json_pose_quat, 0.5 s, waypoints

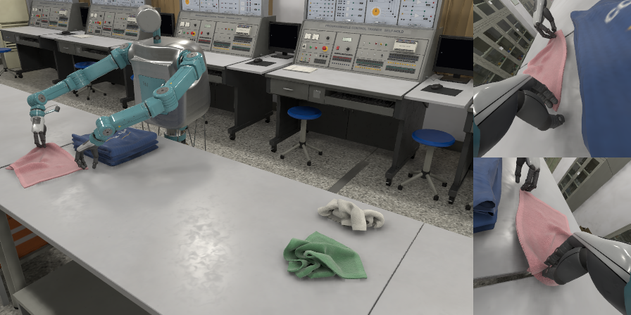R 649 -239 839, 0 0 -100, 70 71 0, 0, tips 14 34 124, 21 48 125, 3 47 124. L 631 90 816, 2 -2 -100, -50 87 -3, 26, tips 15 -26 124, 21 -67 126, 5 -67 125. Base. Camera 1540 1559 1598, -73 -53 -42, -59 81 0
{"right": {"position": [0.649, -0.239, 0.839], "rotation": [0.000, 0.381, 0.925, -0.002], "gripper": 0.000, "thumb": [0.014, 0.034, 0.124], "index": [0.021, 0.048, 0.125], "middle": [0.003, 0.047, 0.124]}, "left": {"position": [0.631, 0.090, 0.816], "rotation": [0.006, -0.258, 0.966, -0.012], "gripper": 0.026, "thumb": [0.015, -0.026, 0.124], "index": [0.021, -0.067, 0.126], "middle": [0.005, -0.067, 0.125]}, "base": [0.000, 0.000, 0.000]}

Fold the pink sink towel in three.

{"right": {"position": [0.638, -0.235, 0.839], "thumb": [0.020, 0.069, 0.108], "index": [0.018, 0.024, 0.112], "middle": [0.005, 0.038, 0.119]}, "left": {"position": [0.618, 0.092, 0.813], "rotation": [0.002, -0.258, 0.966, -0.010], "gripper": 0.027, "thumb": [0.015, -0.025, 0.124], "index": [0.021, -0.067, 0.125], "middle": [0.004, -0.069, 0.125]}}
